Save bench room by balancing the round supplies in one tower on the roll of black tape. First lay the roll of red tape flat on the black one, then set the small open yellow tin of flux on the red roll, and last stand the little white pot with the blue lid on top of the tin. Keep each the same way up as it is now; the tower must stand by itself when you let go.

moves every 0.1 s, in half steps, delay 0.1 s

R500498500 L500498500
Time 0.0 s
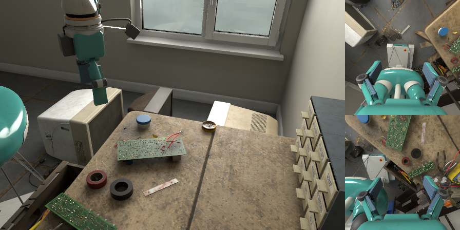C533 R459572379500600500548500412096e388502369 L436558482500600500548500412096e366512490

R498508497500502500500
R495522493500504500469
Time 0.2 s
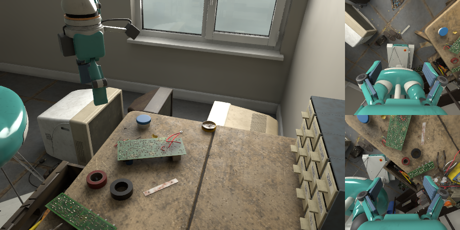C533 R459572379500600500548500412096e388502369 L436558482500600500548500412096e366512490

R492544486500508500500
R490568478500514500500
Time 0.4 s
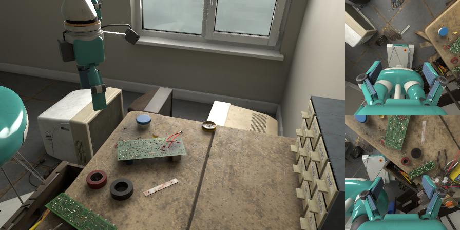C533 R458574379500600500547500412092e389502369 L436558482500600500548500412096e366512490

R488586476500516500500
R488592479500516500500
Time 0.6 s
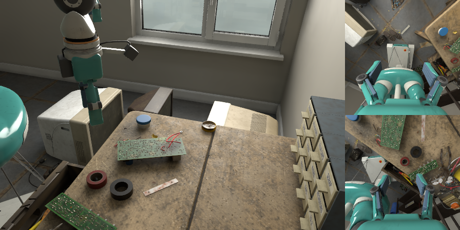C533 R457584376500600500541500409065e389502368 L436558482500600500548500412096e366512490

R491592484500516500500
R495592489499518498500
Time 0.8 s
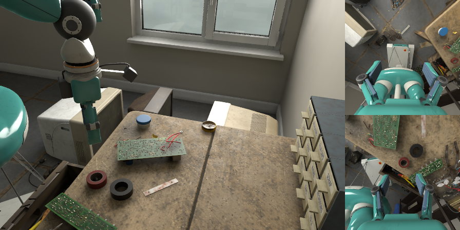C533 R456594374499600500536500407065e391503367 L436558482500600500548500412096e366512490

R495586493499516498500
R496576498500514500500
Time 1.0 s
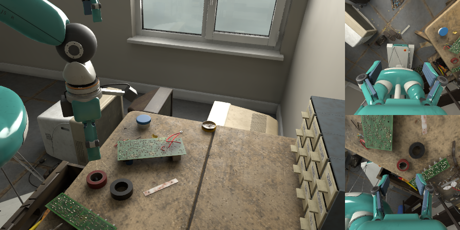C533 R456604373500600500529500404065e395505367 L436558482500600500548500412096e366512490

R499558498500510500500
R499540498
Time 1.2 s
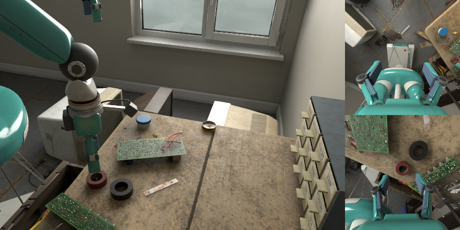C533 R455612373499600500525500403065e399507366 L436558482500600500548500412096e366512490

R498520501
R498506501
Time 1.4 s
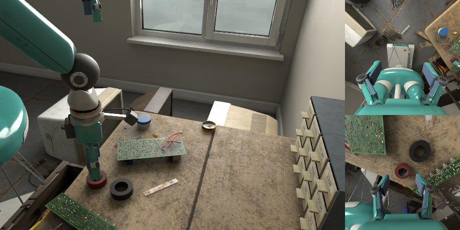C533 R455616373499600500524500403065e402509366 L436558482500600500548500412096e366512490

R500498500
hold
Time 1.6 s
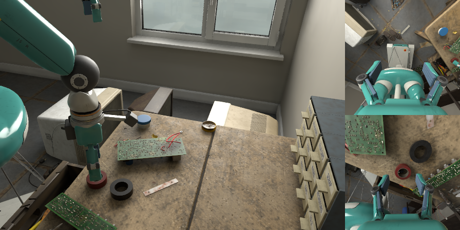C533 R455616373500600500524500403065e403509366 L436558482500600500548500412096e366512490

hold
hold
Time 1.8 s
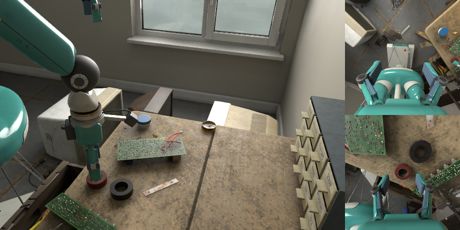C533 R455616373500600500524500403065e403509366 L436558482500600500548500412096e366512490

hold
R499494498
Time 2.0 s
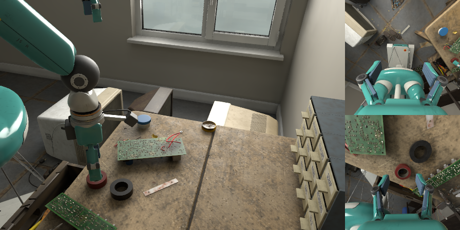C533 R455616373500600500524500403065e403509366 L436558482500600500548500412096e366512490

hold
hold
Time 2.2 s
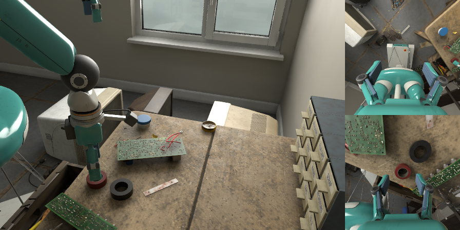C533 R455616373500600500524500403065e403509366 L436558482500600500548500412096e366512490

hold
R499520498
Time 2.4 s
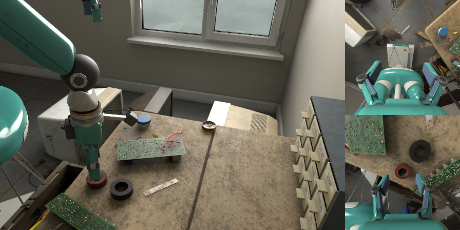C533 R455616373500600500524500403065e403509366 L436558482500600500548500412096e366512490

R499542498502500499492
R499548498
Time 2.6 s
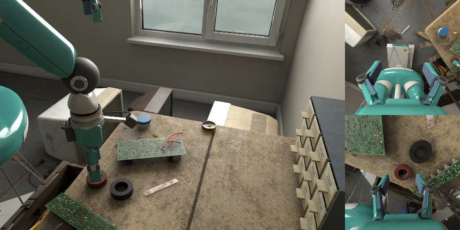C533 R455619373500600500524500403065e403510366 L436558482500600500548500412096e366512490

R500540500
R498522501 L497496500
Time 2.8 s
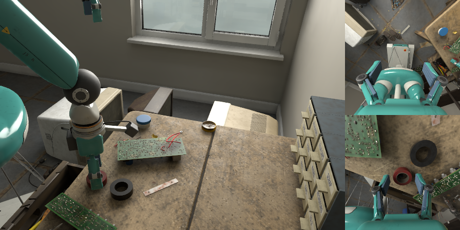C533 R455624373500600501524501403059e407512365 L436558482500600500548500412096e366512490

hold
hold
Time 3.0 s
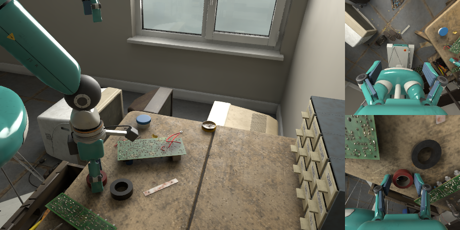C533 R455626373500600501524501403057e409513365 L436558482500600500548500412096e366512490

R499496498499500498488
hold
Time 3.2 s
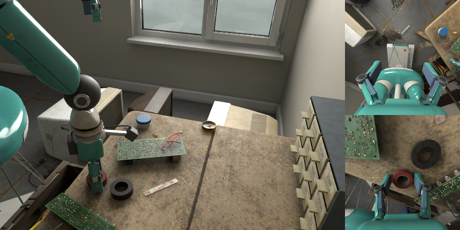C533 R455626373500600501524501403057e409513365 L436558482500600500548500412096e366512490

hold
hold
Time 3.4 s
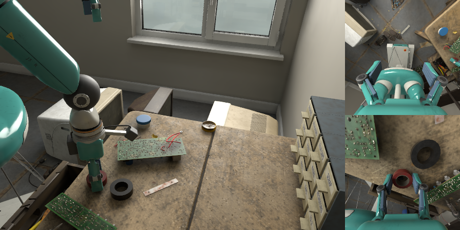C533 R455626373501600500524500403048e408513365 L436558482500600500548500412096e366512490

hold
hold
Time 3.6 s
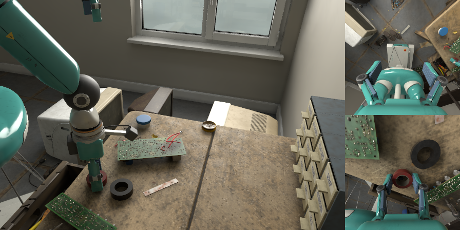C533 R455626373501600500524500403048e408513365 L436558482500600500548500412096e366512490

R500476500
R503452498
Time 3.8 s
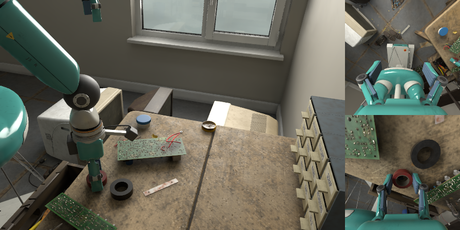C533 R455626373500600500524500403048e408513365 L436558482500600500548500412096e366512490

R522428490
R542420480
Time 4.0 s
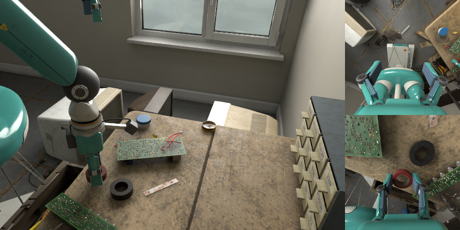C533 R456620372501600500524500403048e406511365 L436558482500600500548500412096e366512490

R563440471
R572470467
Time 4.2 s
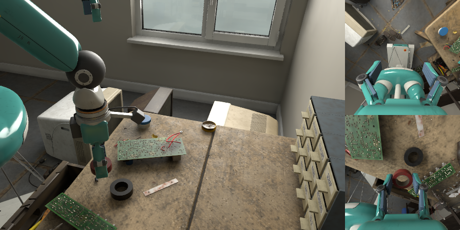C533 R462611370501600500524500403048e403510366 L436558482500600500548500412096e366512490

R557500473
R530514484
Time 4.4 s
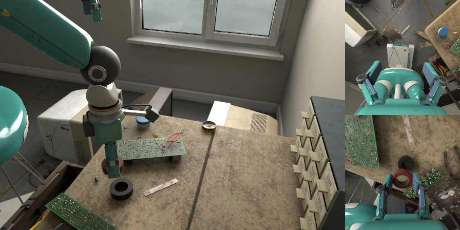C533 R469610366500600500524500403048e407512365 L436558482500600500548500412096e366512490

R510512493
hold
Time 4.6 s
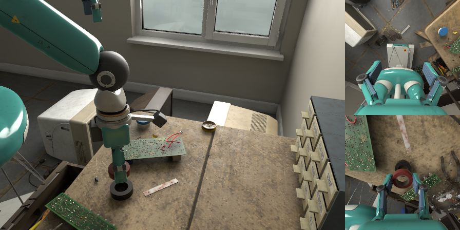C533 R472612365500600500524500403048e410514365 L436558482500600500548500412096e366512490

hold
hold
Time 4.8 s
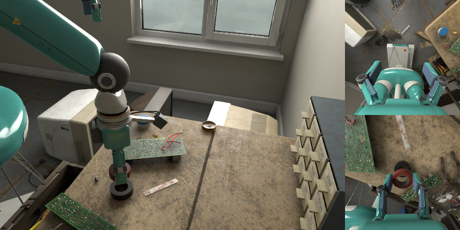C533 R472612365500600500524500403048e411515365 L436558482500600500548500412096e366512490

R500514500
R499530498
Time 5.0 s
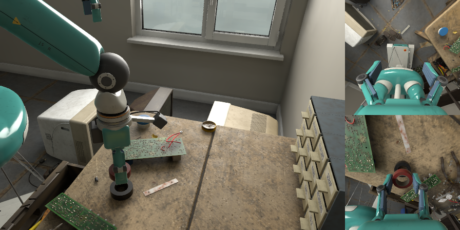C533 R472612365501600500524500403048e411515365 L436558482500600500548500412096e366512490

R499540498
R500536500
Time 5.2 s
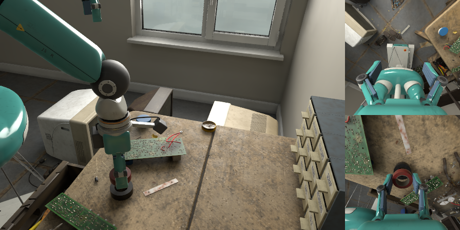C533 R472616365501600500524500403048e412516365 L436558482500600500548500412096e366512490

R498526501
R497516500
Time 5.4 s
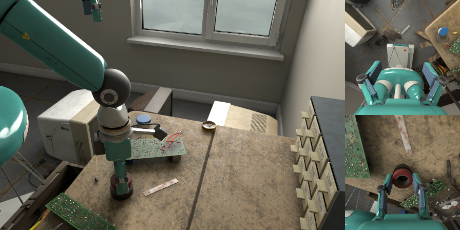C533 R472620365500600500524500403048e414518364 L436558482500600500548500412096e366512490

R499506498
hold
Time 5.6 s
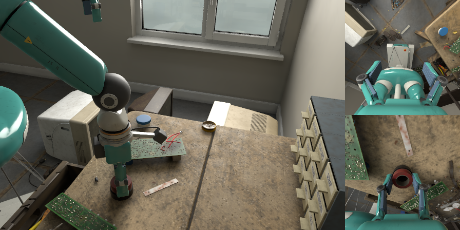C533 R472622365501600500524500403048e415519364 L436558482500600500548500412096e366512490

hold
R500498500500500500517
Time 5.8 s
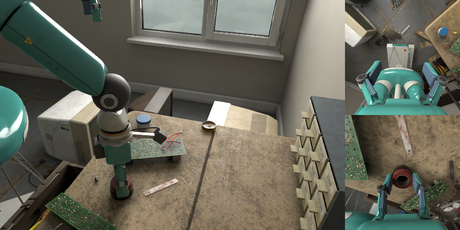C533 R472622365501600500524500403048e415519364 L436558482500600500548500412096e366512490

hold
hold
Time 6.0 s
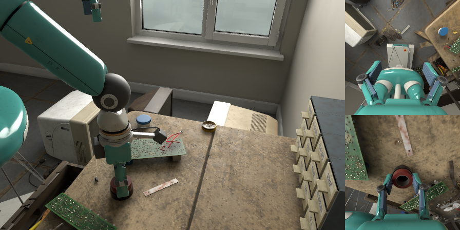C533 R472622365501600500524500403048e415519364 L436558482500600500548500412096e366512490

hold
hold
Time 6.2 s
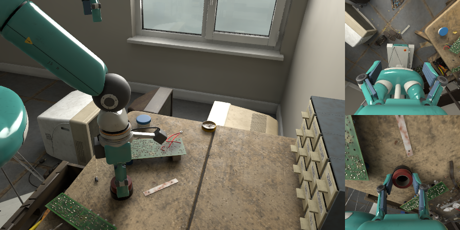C533 R472622365501600500524500403048e415519364 L436558482500600500548500412096e366512490

hold
hold
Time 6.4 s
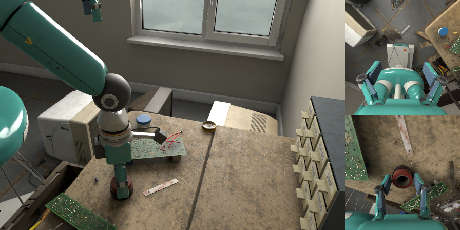C533 R472622365501600500524500403056e415519364 L436558482500600500548500412096e366512490

hold
hold
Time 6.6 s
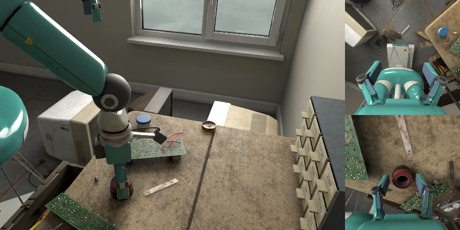C533 R472622365501600500524500403065e415519364 L436558482500600500548500412096e366512490

hold
R500480500
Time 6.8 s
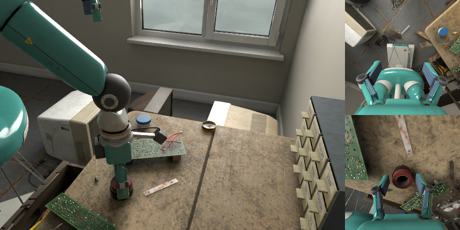C533 R472622365500600500524500403065e415519364 L436558482500600500548500412096e366512490

R503460505
R524446527500500497500
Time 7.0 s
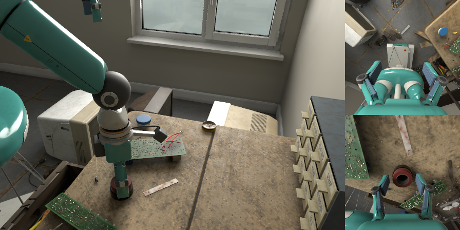C533 R472620365500600500524500403065e414518364 L436558482500600500548500412096e366512490

R544448552503500493500
R561466570502500489500
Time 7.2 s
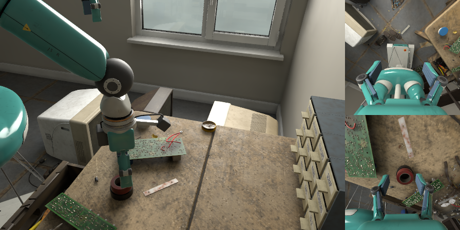C533 R475614369502600500524500403065e413517366 L436558482500600500548500412096e366512490

R569486578502500486500
R572498582504500485500
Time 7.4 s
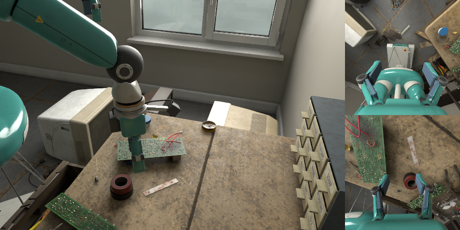C533 R482611377506600501524500403065e415517369 L436558482500600500548500412096e366512490

R572498582506500484500
R572498582505500482500
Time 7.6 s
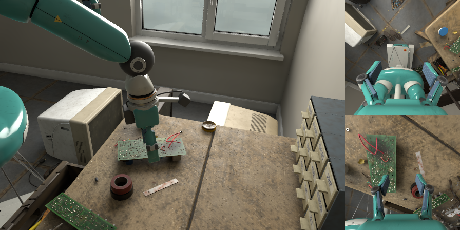C533 R490611385512599503524500403065e419519372 L436558482500600500548500412096e366512490

R572498582505500482500
R570498583505500482500
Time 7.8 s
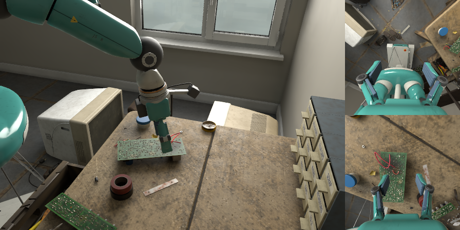C533 R497611394518598504524500403065e423522376 L436558482500600500548500412096e366512490

R572498582505500482500
R572498582506500484500
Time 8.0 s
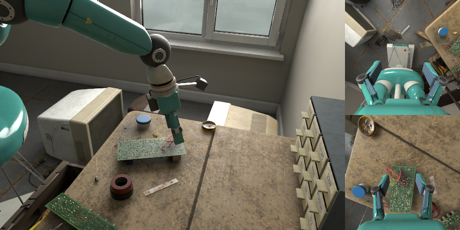C533 R503611401522597505524500403065e427525381 L436558482500600500548500412096e366512490

R572498582506500484500
R572498582505500482500
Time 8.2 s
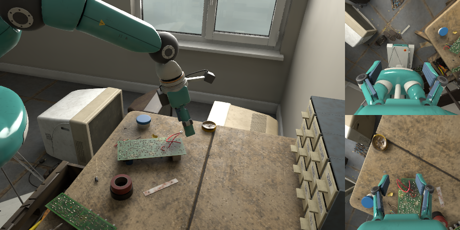C533 R511611410527596507524500403065e431529386 L436558482500600500548500412096e366512490

R570500580503500483500
R565506572504500485500
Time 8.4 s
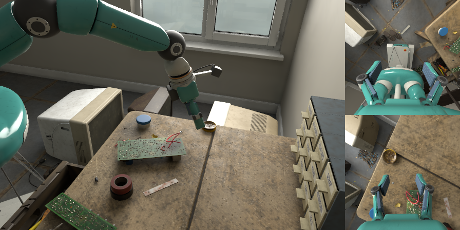C533 R519612419533594508524500403065e434534392 L436558482500600500548500412096e366512490

R555512562504500488500
R535518539501500492500
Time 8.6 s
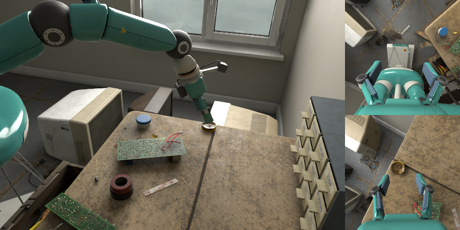C533 R527613428538592510524500403065e438541398 L436558482500600500548500412096e366512490

R515522519
R505514504
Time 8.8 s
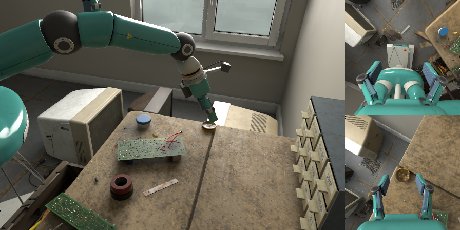C533 R530615432540591510524500403065e440547402 L436558482500600500548500412096e366512490

hold
hold
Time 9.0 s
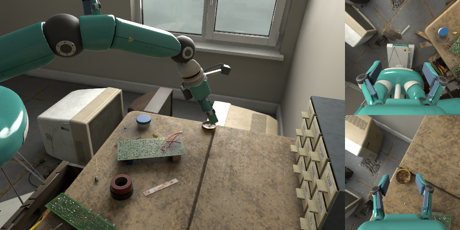C533 R531617433541591510524500403065e441549403 L436558482500600500548500412096e366512490

hold
R500514497
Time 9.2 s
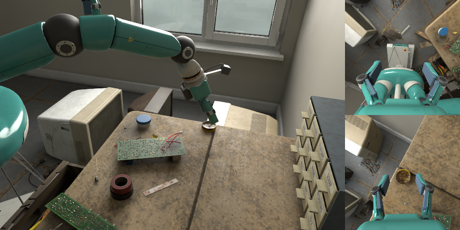C533 R531617433541591510524500403065e441549403 L436558482500600500548500412096e366512490

R502534496500500500491
R500542497
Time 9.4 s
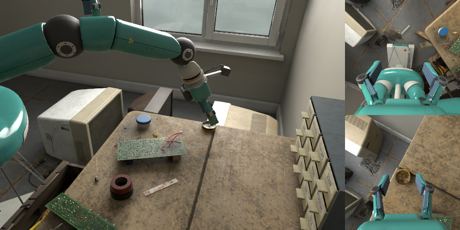C533 R531619432541591510524500403065e441549403 L436558482500600500548500412096e366512490

R499532498
R497516500
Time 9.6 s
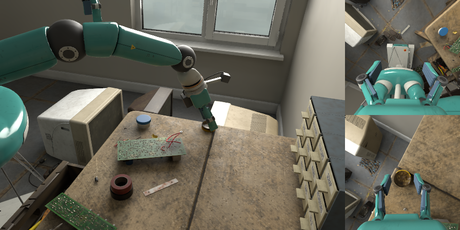C533 R531624432541591510524500403056e442551403 L436558482500600500548500412096e366512490

hold
hold
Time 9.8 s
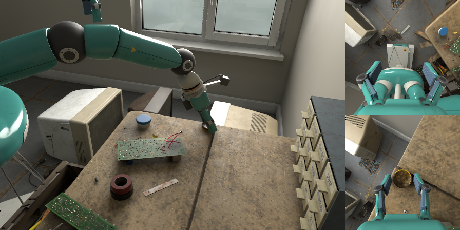C533 R531625432541591510524500403056e442552403 L436558482500600500548500412096e366512490

R499498498500500500486
hold
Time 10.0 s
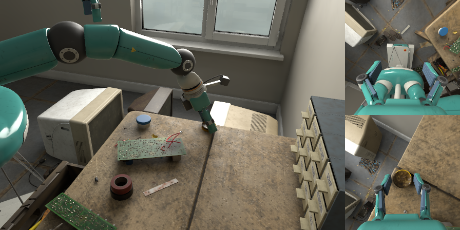C533 R531625432541591510524500403056e442552403 L436558482500600500548500412096e366512490

hold
hold
